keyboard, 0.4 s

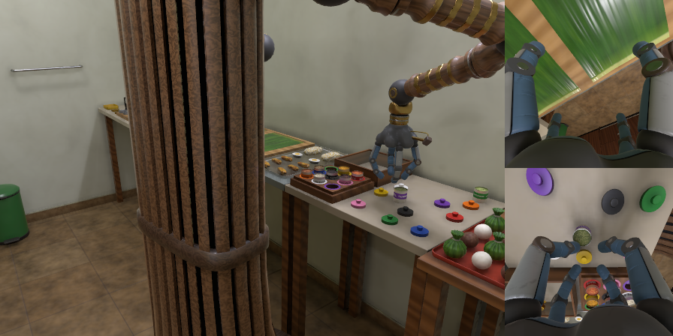R 475 487 1275, 0 100 0, -99 0 17, 54, tips 0 -36 179, 37 0 179, 0 37 179, -36 0 179. L -155 418 1958, 0 100 0, 71 0 -70, 195, tips 0 110 179, 110 0 179, 0 -110 179, -110 0 179. Base. Camera 581, -1 34 94, 100 2 0

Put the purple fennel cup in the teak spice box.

R> d24 f10 s11
